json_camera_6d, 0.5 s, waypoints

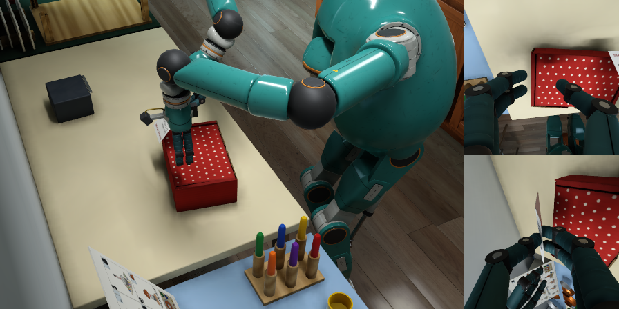R -133 -126 1396, -53 82 24, 75 32 57, 0, tips 0 -7 145, 12 4 146, -12 6 145. L -118 -6 1283, 0 74 67, -24 -65 72, 39, tips 0 29 145, 12 -27 146, -12 -28 146. Base. Camera 1039, 1 -74 -67
{"right": {"position": [-0.133, -0.126, 1.396], "rotation": [-0.392, -0.481, 0.784, 0.754, 0.321, 0.574], "gripper": 0.000, "thumb": [0.000, -0.007, 0.145], "index": [0.012, 0.004, 0.146], "middle": [-0.012, 0.006, 0.145]}, "left": {"position": [-0.118, -0.006, 1.283], "rotation": [-0.972, 0.161, -0.174, -0.237, -0.654, 0.719], "gripper": 0.039, "thumb": [0.000, 0.029, 0.145], "index": [0.012, -0.027, 0.146], "middle": [-0.012, -0.028, 0.146]}, "base": [0.000, 0.000, 0.000]}

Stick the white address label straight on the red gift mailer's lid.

{"right": {"position": [-0.086, -0.089, 1.356], "rotation": [-0.357, -0.490, 0.795, 0.773, 0.323, 0.546], "gripper": 0.000, "thumb": [0.000, 0.013, 0.133], "index": [0.012, -0.012, 0.138], "middle": [-0.012, -0.005, 0.140]}, "left": {"position": [-0.118, -0.006, 1.283], "rotation": [-0.972, 0.161, -0.174, -0.237, -0.654, 0.719], "gripper": 0.040, "thumb": [0.000, 0.029, 0.145], "index": [0.012, -0.028, 0.146], "middle": [-0.012, -0.028, 0.146]}, "base": [0.000, 0.001, 0.000]}
